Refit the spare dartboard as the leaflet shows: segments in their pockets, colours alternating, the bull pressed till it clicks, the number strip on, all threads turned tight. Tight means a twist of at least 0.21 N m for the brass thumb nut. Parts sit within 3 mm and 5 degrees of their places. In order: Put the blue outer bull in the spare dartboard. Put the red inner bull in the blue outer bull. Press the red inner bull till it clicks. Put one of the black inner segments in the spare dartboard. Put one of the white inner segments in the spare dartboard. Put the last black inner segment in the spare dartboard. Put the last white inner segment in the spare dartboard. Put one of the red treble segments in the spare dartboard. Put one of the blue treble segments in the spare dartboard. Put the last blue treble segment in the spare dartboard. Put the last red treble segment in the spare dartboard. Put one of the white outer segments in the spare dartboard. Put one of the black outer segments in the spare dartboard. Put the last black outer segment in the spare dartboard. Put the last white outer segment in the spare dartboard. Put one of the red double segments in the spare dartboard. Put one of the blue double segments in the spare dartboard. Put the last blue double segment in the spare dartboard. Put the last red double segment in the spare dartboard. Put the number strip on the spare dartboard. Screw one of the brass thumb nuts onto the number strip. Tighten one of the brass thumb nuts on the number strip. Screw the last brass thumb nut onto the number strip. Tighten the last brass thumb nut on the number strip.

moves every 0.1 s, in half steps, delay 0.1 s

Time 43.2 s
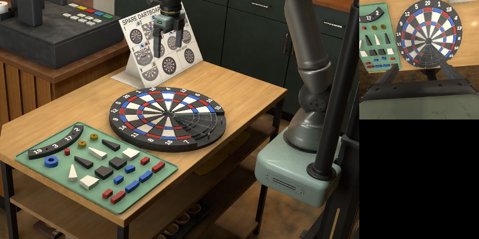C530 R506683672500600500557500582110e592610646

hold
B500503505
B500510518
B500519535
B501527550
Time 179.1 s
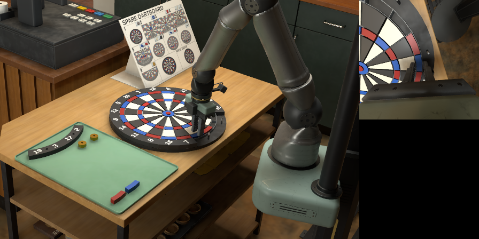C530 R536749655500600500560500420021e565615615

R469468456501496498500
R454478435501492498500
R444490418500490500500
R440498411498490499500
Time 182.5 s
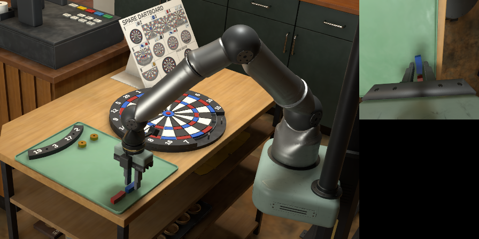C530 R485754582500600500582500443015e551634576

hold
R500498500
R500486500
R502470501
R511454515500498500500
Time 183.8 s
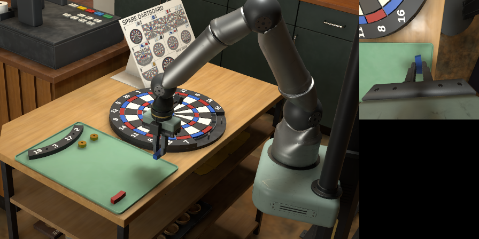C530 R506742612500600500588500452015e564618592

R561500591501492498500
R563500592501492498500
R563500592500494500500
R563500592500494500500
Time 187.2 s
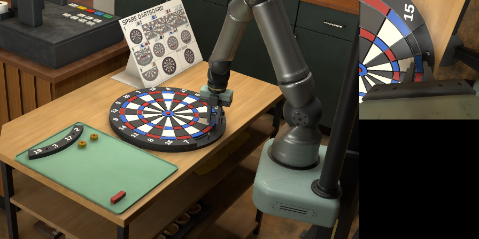C530 R551750677500600500596500471021e569615632

R484466476
R470468457500502500500
R456478436500506500500
R447490421500506500500
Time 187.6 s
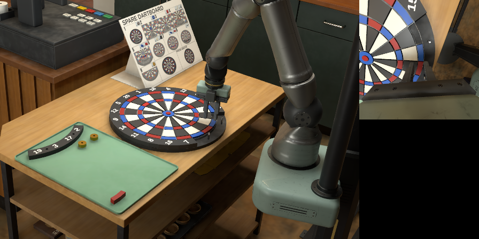C530 R546743670500600500595500470025e573612626

R440498416500506500500
R441500414500506500500
R441500414500506500500
R441500414500508500500
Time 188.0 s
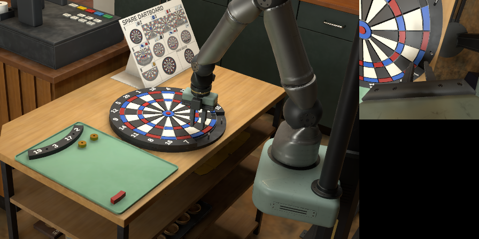C530 R533743651500600500594500465025e573611616

R441500414500508500500
R441500414499506502500
R443500415499506502500
R443500415500506500500
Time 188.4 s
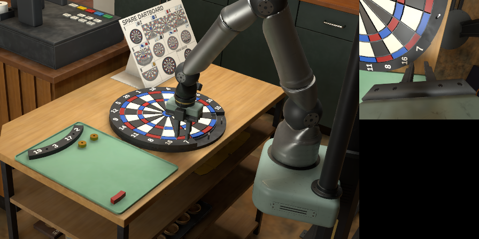C530 R520743632500600500592500460025e570612606

R441500414500506500500
R441500414497506501500e478520449
R440500416497506501500e478522449
R440502416500508500500e479524452
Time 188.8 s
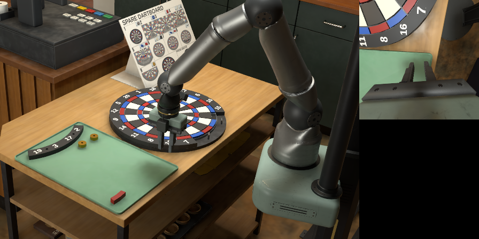C530 R507743613500600500590500456025e565616596

R443502415500508500500
R443500415500506500500
R440498416499506502500
R440500416499506502500
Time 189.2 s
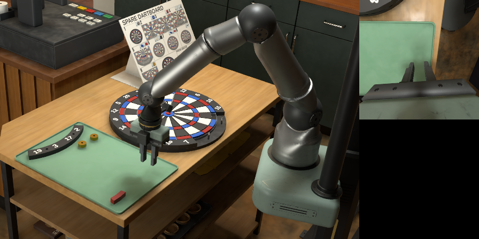C530 R496743597501600500587500451025e561622585

R441502414500506500500
R443504415500506500500
R450510424499506502500
R459518439499506502500
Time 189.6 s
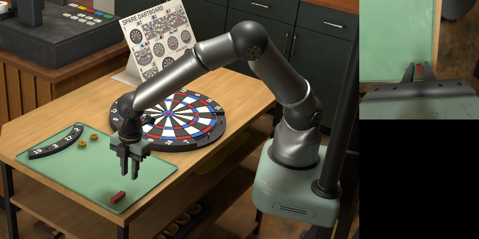C530 R481743576500600500585500447025e555630575

R470528459499506502500
R482534477500504500500
R493528491500502500500
R497520497
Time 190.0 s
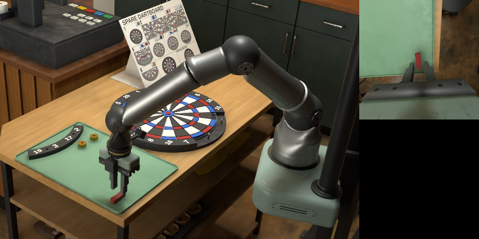C530 R476749568500600501583500444025e550638570

hold
hold
hold
hold
R501508503
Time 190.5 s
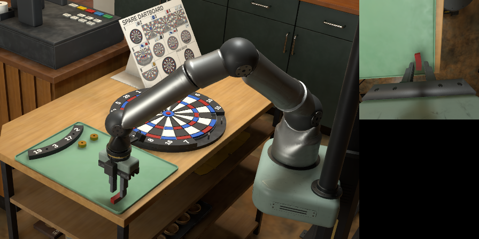C530 R476751568500600500582500443025e549640569

R501514503
R501514503
R500510500
R500508500
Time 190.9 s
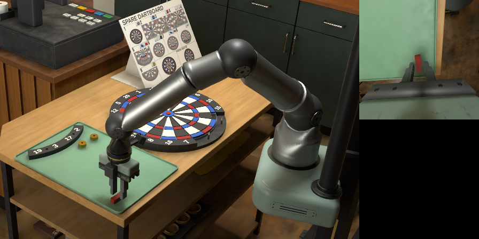C530 R476754568500600500582500443025e548640569

hold
hold
R500500500500500500475
hold
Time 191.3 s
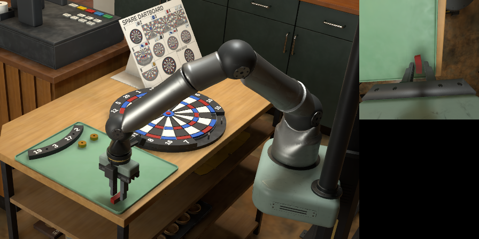C530 R476754568500600500582500443025e548641569

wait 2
R500498500
R500486500
R501470503
R509456515500496500500
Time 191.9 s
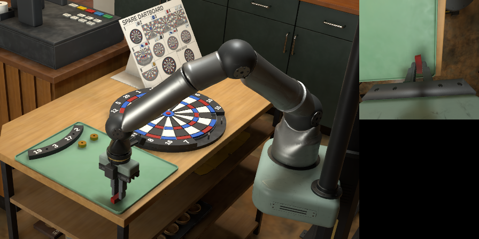C530 R476753568500600500583500443015e548640569

R520448530500494500500
R535456556500490500500
R548472577500488500500
R554486588500488500500
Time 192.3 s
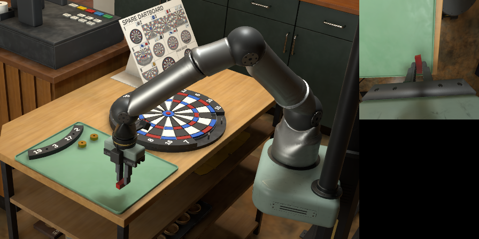C530 R480743575500600500585501447015e554632574

R556496589501488498500
R556500589501488498500
R556500589500488500500
R558500590500488500500
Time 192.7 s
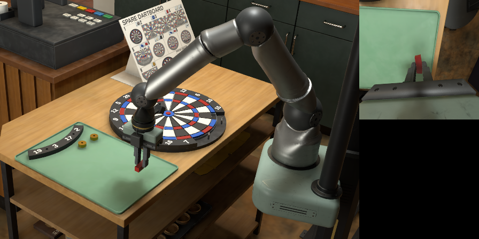C530 R492742595500600500590500456015e559623585

R556500589501488498500
R556500589501488498500
R556500589501488498500
R558500590500488500500
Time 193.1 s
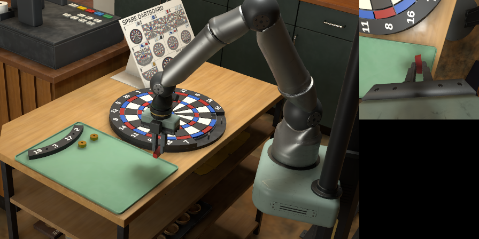C530 R505742614500600500593500464015e564617596

R556500589500488500500
R556500589500488500500
R555500591501488498500
R556500589501488498500
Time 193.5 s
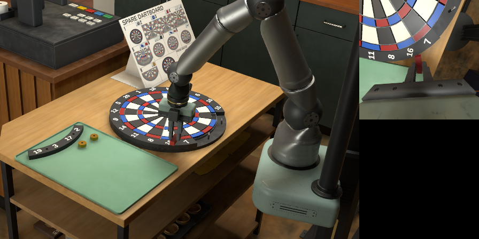C530 R517742634500600500596500473015e568613607

R556500589500488500500
R556500589502488501500
R556500589502488501500
R554500588501488498500
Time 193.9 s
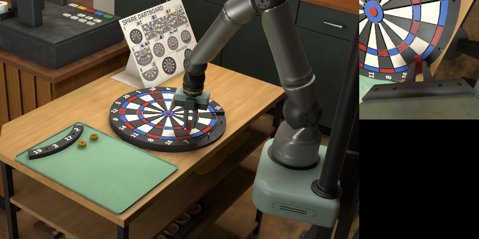C530 R530742654500600500598500482015e571612617

R556500589501488498500
R556500589500488500500
R554500588500488500500
R549502579501488498500
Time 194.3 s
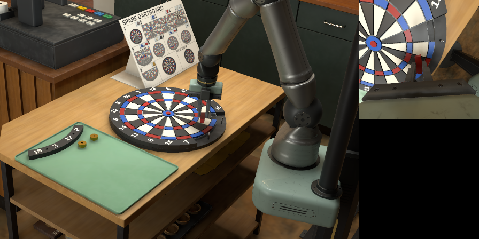C530 R542742673500600500600500492015e573612627

R542504565501488498500
R532514548500490500500
R521524533502494501500
R508524517502496501500
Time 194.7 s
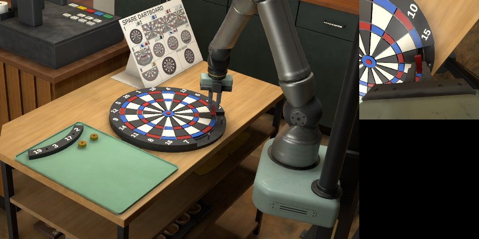C530 R551743688500600499600500501015e573614636

R502518505
R500510500
hold
hold
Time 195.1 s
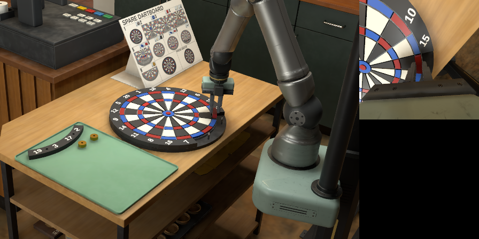C530 R553747690500600500600500502015e571616639

hold
R500504500
R501510498
R501512498
R500510500
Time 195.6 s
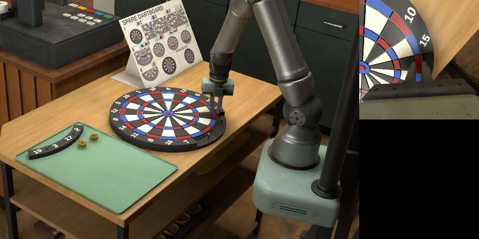C530 R553748690500600500600500502015e570616640

R500508500
R500508500
hold
hold
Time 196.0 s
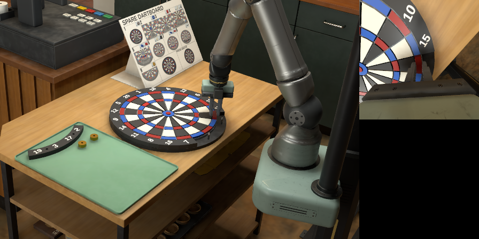C530 R553750690500600500600500502015e569617641

hold
R498500499500500500510
R500500500500500500506
R500500500
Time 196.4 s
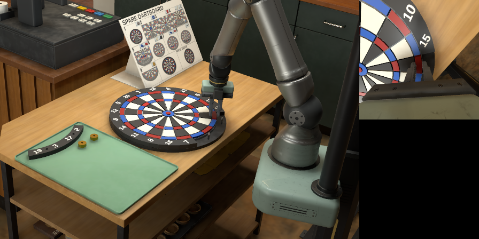C530 R552751690500600500600500502026e569617641

hold
R498492499
R496478498
R483468493500502500522
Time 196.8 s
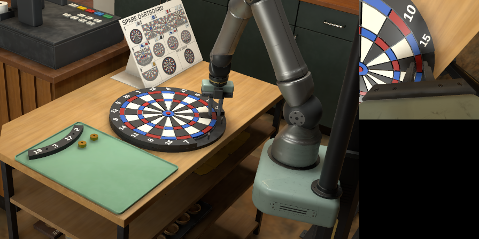C530 R552749690500600500600500502021e570617641

R461464484498506499500
R436472473498508499500e481498462
R414486461498512499500
R401496456497514501500
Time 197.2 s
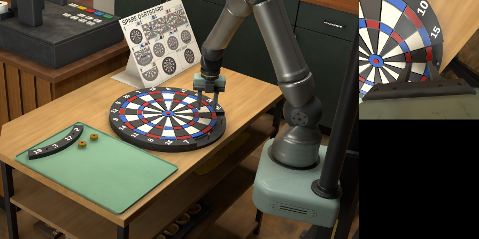C530 R542743685500600499600500498043e569615634

R399500457496514500500
R399500457496512500500
R399500455497512501500
R401500456497514501500
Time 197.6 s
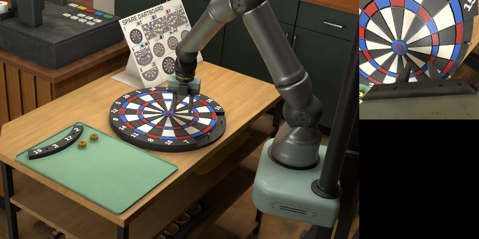C530 R519743676500600497599500487043e560619628

R399500457497514501500
R399500457497512503500
R399500455497512503500
R399500457497514501500
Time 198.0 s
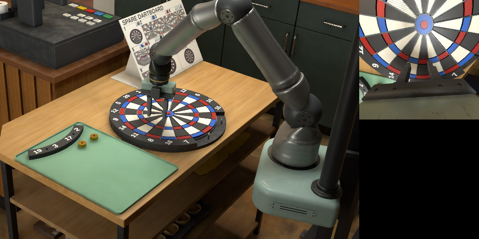C530 R497742666499600495597500477043e550625622

R399502457497514501500
R399500455497512503500
R399500457497512503500
R399500457497514501500
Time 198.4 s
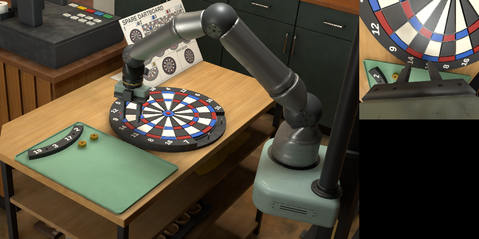C530 R475742656498600492595500467043e540634618

R399500457497514501500
R399500455497512503500
R399500455497512503500
R399502457497514503500
